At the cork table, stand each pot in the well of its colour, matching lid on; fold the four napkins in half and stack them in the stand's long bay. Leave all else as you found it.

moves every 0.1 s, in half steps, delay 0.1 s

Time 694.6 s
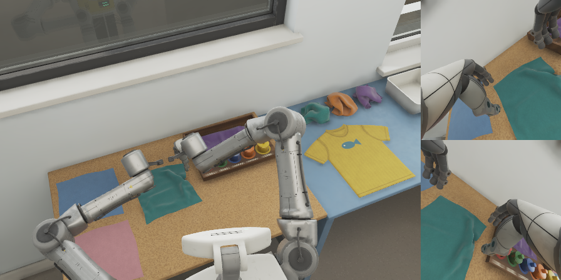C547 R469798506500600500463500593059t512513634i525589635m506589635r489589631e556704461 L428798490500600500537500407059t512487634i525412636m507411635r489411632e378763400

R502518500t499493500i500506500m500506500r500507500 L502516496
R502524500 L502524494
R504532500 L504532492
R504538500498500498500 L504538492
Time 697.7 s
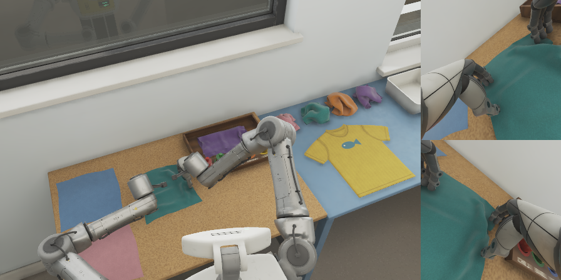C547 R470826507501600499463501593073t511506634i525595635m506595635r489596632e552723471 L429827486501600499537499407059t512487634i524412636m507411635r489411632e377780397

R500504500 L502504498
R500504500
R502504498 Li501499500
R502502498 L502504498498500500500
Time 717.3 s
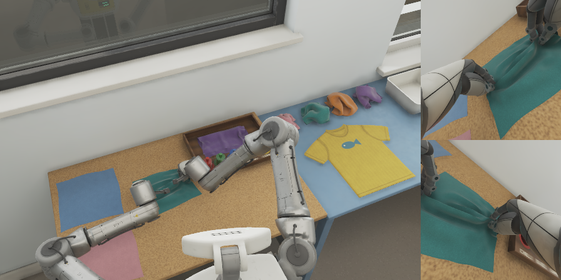C547 R471827501501600497463503593000t522570627i525583635m506570634r489574631e555725472 L432827479500600499537499407000t521436630i526424636m506418634r489424632e376781394

R502488498t500513492 L500488500t502479488
R502484498502500500500t500513492e496490496 L500484500t502479488
R502482498t500513492e496486494 L500480500t502479487
R502480496t500513492 L500478498t502479487
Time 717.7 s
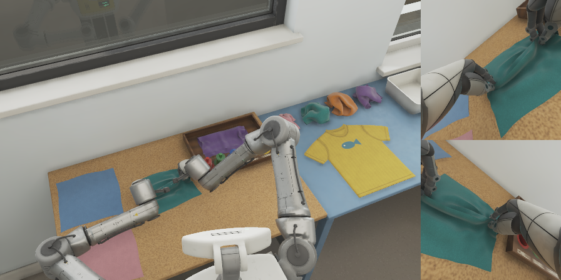C547 R471824501501600498463502593000t522570627i525583635m506570634r489574631e555723471 L432825479500600499537499407000t521436630i527423636m506418634r489424632e376780395

R502476496t500513492 L500476498t502480488
R502476498502500502500t500513491 L500476500t502480488
R502478498t500513491 L500476500t502480488
R502478498t500513492 L502478500t502480488
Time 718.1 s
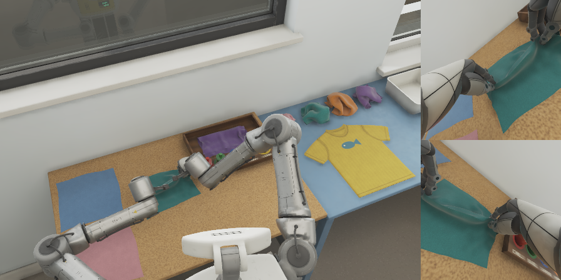C547 R472820501500600499463501593000t522570627i525583635m506570634r489574631e556720470 L432820480500600499537499407000t521436630i527424636m506418634r489424632e375778395

R502478496t500513492 L502478500502500500500t502480488
R502480496502500500500t500513492 L500482500t502480488e500484504
R502484498t500513492 L500484500t502480488e500484504
R502488498t500513492 L500488500t502480488e502494504
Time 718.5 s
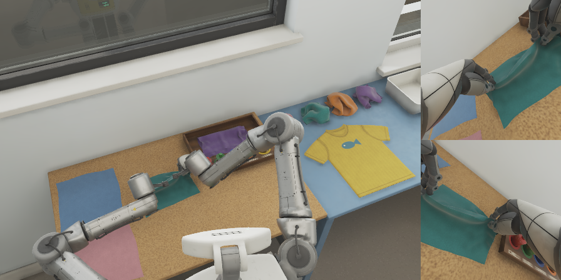C547 R472815501500600500463500593000t522570627i525582635m506570634r489574631e558716468 L432816480500600500537500407000t521436630i527424636m506418634r489424632e375774395

R502492498t500513492 L500492498t502480488
Rt500513492 L502494498t502480488
R500496498t500513492 L502496498t502480488
Rt500513492 Lt502480488
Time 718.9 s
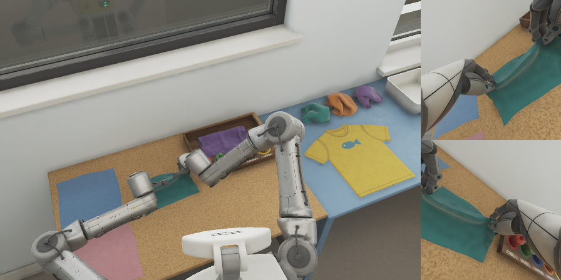C547 R472814501500600500463500593000t522570627i525583635m506570634r489574631e558716468 L431814480500600500537500407000t521436630i527424636m506418634r489424632e375774395

Rt500513492 Lt502480488
Rt500513492 Lt502480488
Rt500513492 Lt502480488
Rt500513491 Lt502480488
Rt500513491 Lt502480488
Rt500513492 Lt502480488
Rt500513492 Lt502480488
Rt500513492 Lt502480488
Rt500513492 Lt502480488
Rt500513492 Lt502480488
Rt500513492 Lt502480488
Rt500513492 Lt502480488
Rt500513492 Lt502480488
Rt500513492 Lt502480488
Rt500513492 Lt502480488
Rt500513491 Lt502480488
Rt500513491 Lt502480488
Rt500513492 Lt502480488
Rt500513492 Lt502480488
Rt500513492 Lt502480488
Rt500513492 Lt502480488
Rt500513492 Lt502480488
Rt500513492 Lt502480488
Rt500513492 Lt502480488
Rt500513492 Lt502480488
Rt500513492 Lt502480488
Rt500513492 Lt502480488
Rt500513492 Lt502480488
Rt500513492 Lt502480488
Rt500513491 Lt502480488
R502494498t500513491 L500494500t502480488
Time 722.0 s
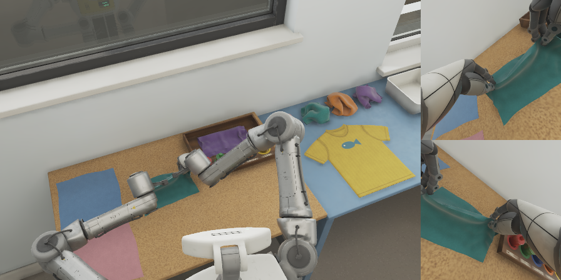C547 R472814501500600500463500593000t522570627i525583635m506570634r489574631e558716468 L432814480500600500537500407000t521436630i527424636m506418634r489424632e375774396

R502490498t500513492 L500490500t502480488
R502482498t500513492 L502480498t502480488
R502474498t500513492e496482492 L502472498t502480488
R502464496t500513492e498476488 L500462500500500502500t502480488
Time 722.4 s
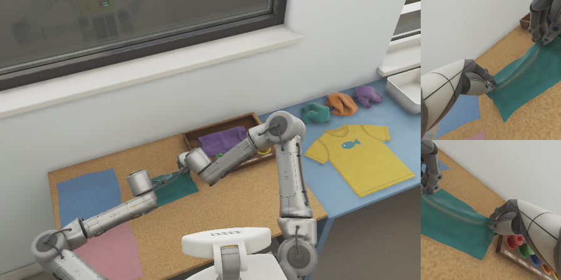C547 R472811501500600500463500593000t522570627i525582635m506569634r489574631e558715467 L432812480500600500537500407000t521436630i527424636m506418634r489424632e375773396

R500456494t500513492e502474486 L500454502t502480488
R502452496t500513492e504472484 L500452500t502480488
R502448496t500513492e504470482 L500448502t502480488
R502448496t500513492e504470482 L500446502t502480488
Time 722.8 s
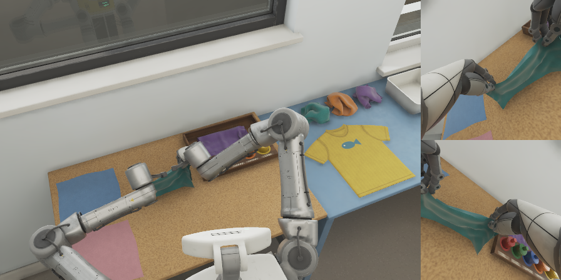C547 R472802500500600500463500593000t522570627i525582635m506569634r489574631e559708464 L431802481500600500537500407000t521436630i527424636m506418634r489424632e375767397

R502448498t500513492e504472482 L500444504t502480488
R502448498t500513492e502472482 L498446504t502480488
R500448500t500513492 L498446506t501480488
R498446502t500513491 L498446508t501480488
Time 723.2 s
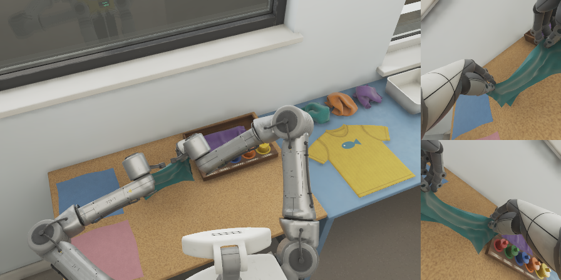C547 R472791500500600500463500593000t522570627i525583635m506569634r489574631e561701460 L431791482500600500537500407000t521436630i527424636m506418634r489424632e376761398

R500448504t500513491 L496448510t501480488
R500448506t500513492 L496448512t501480488
R498448506t500513492 L496448514t501480488
R496450508t500513492e492482486 L494452516t501480488
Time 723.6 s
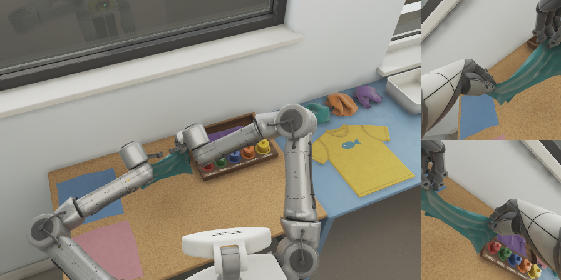C547 R472780501500600500463500593000t522570627i525582635m506569634r489574631e563696456 L430780485500600500537500407000t521436630i527424636m506418634r489424632e377754400

R494454512t500513492 L492458518t501480488
R490466520t500513492 L489466524t501480488
R489478528502502500500t500513492 L487478530t501480488
R489486530t500513492 L489486532t501480488
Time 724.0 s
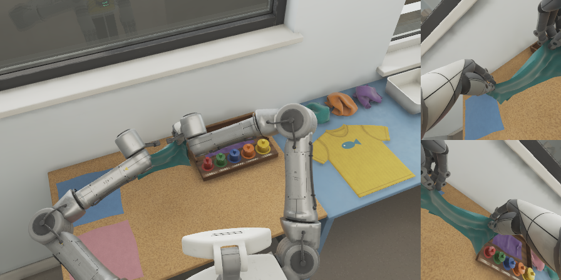C547 R470772505500600500463500593000t522570627i525582635m506569634r489574631e562693453 L428772490500600499537500407000t521436630i527424636m506418634r489424632e380750402

R491490526t500513492 L491492528t501480488
R492494520t500513492 L492494520t501480488
R496496512t500513492 L496496512t501480488
R498498506t500513491 L498496506t501480488
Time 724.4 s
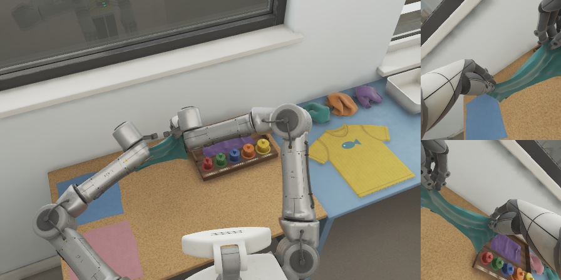C547 R468770511500600500463500593000t522570627i525583635m506569634r489574631e558695455 L425771496500600499537499407000t521436630i527424636m506418634r489424632e383749405

Rt500513491 Lt501480488
Rt500513492 Lt501480488
Rt500513492 L500498498502500500500t501480488
Rt500513492 Lt501480488
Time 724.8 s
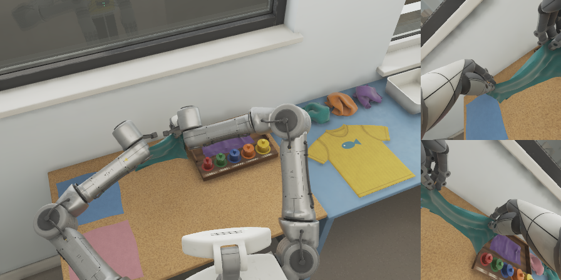C547 R467771512500600500463500593000t522570627i525582635m506569634r489574631e558695455 L425770496500600500537500407000t521436630i527424636m506418634r489424632e383748405

Rt500513492 Lt501480488
Rt500513492 Lt501480488
R502496498t500513492 Lt501480488
Rt500513492 L504500498t501480488
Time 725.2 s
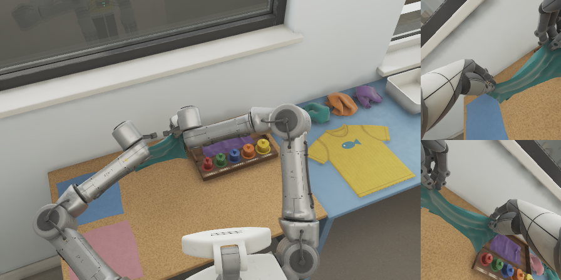C547 R467770512500600500463500593000t522570627i525582635m506569634r489574631e558695455 L425770496500600500537500407000t521436630i527424636m506418634r489424632e382749405

Rt500513492 Lt501480488
Rt500513492 Lt501480488
Rt500513492 Lt501480488
Rt500513492 Lt501480488
Rt500513491 Lt501480488
Rt500513491 Lt501480488
Rt500513492 Lt501480488
Rt500513492 Lt501480488
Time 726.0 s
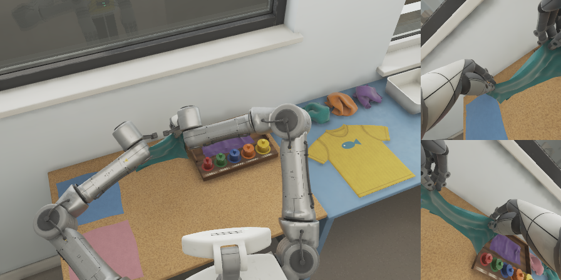C547 R467770512500600500463500593000t522570627i525582635m506569634r489574631e558695455 L425771496500600500537500407000t521436630i527424636m506418634r489424632e382749405

Rt500513492 Lt501480488
Rt500513492 Lt501480488
Rt500513492 Lt501480488
Rt500513492 Lt501480488
Rt500513492 Lt501480488
Rt500513492 Lt501480488
Rt500513492 Lt501480488
Rt500513492 Lt501480488
Rt500513491 Lt501480488
Rt500513491 Lt501480488
Rt500513492 Lt501480488
Rt500513492 Lt501480488
Rt500513492 Lt501480488
Rt500513492 Lt501480488
Rt500513492 Lt501480488
Rt500513492 Lt501480488
Rt500513492 Lt501480488
Rt500513492 Lt501480488
Rt500513492 Lt501480488
Rt500513492 Lt501480488
Rt500513492 Lt501480488
Rt500513491 Lt501480488
Rt500513491 Lt501480488
Rt500513492 Lt501480488
Rt500513492 Lt502480488
Rt500513492 Lt502480488
Rt500513492 Lt501480488
Rt500513492 Lt501480488
Rt500513492 Lt501480488
Rt500513492 Lt502480488
Rt500513492 Lt502480488
Rt500513492 Lt501480488
Rt500513492 Lt501480488
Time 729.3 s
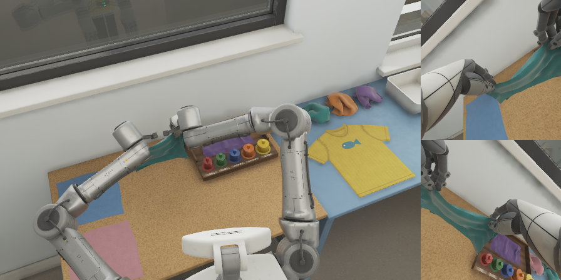C547 R467770512500600500463500593000t522570627i525582635m506569634r489574631e558695455 L425771496500600500537500407000t521436630i527424636m506418634r489424632e382749405

Rt500513492 Lt501480488
Rt500513491 Lt502480488
Rt500513491 Lt502480488
Rt500513492 Lt501480488
Rt500513492 Lt501480488
Rt500513492 Lt502480488
Rt500513492 Lt502480488
Rt500513492 Lt502480488
Rt500513492 Lt501480488 B500496500
Rt500513492 Lt501480488 B500488500
Rt500513492 Lt502480488 B500476500
Rt500513492 Lt502480488 B500465500
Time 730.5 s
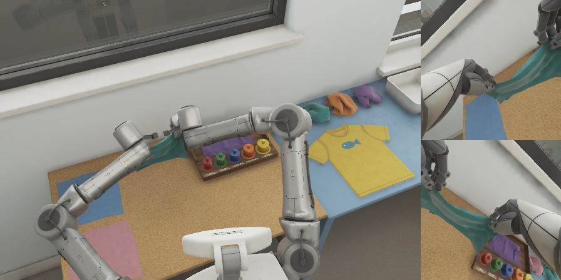C547 R469770512500600501463500593000t522570627i525582635m506569634r489574631e560695456 L426771497500600500537500407000t521436630i527424636m506418634r489424632e385749406

Rt500513492 Lt502480488 B500456500
Rt500513491 Lt502480488 B500448499
Rt500513491 Lt502480488 B500441499
Rt500513492 Lt502480488 B500436500
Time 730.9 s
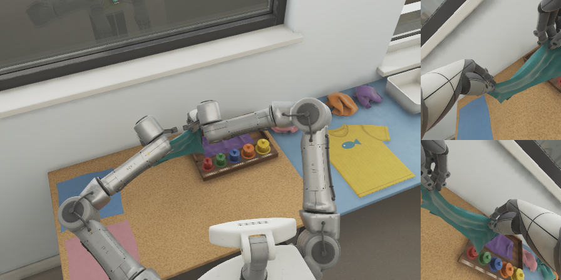C547 R487770519500600501464500593000t522570627i525583635m506569634r489574631e578695462 L445771504500600500537500407000t521436630i527424636m506418634r489424632e402749413

R504498498t500513492 Lt502480488 B499434500
Rt500513492 Lt502480488 B499434499
Rt500513492 Lt502480488 B500435499
Rt500513492 Lt502480488 B500439500
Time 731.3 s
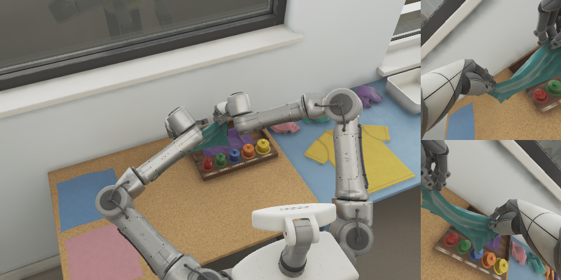C547 R513770529500600500464500593000t522570627i525582635m506569634r489574631e604695472 L471771514500600500537500407000t521436630i527424636m506418634r489424632e428749423

Rt500513492 Lt502480488 B500444500
Rt500513492 Lt502480488 B500452499
Rt500513492 Lt502480488 B500461499
Rt500513492 Lt502480488 B500471500
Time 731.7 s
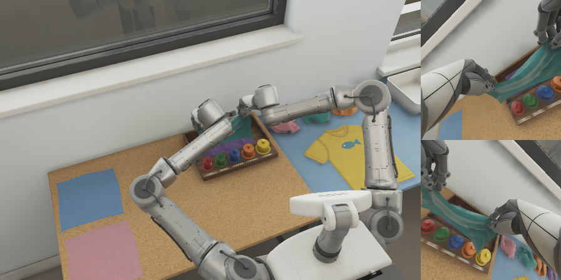C547 R537770538500600500464500593000t522570627i525582635m506569634r489574631e627695481 L495771523499600500537500407000t521436630i527424636m506418634r489424632e451749432

Rt500513492 Lt502480488 B500482500
Rt500513492 Lt502480488
Rt500513491 L496498496t502480488
Rt500513491 Lt502480488
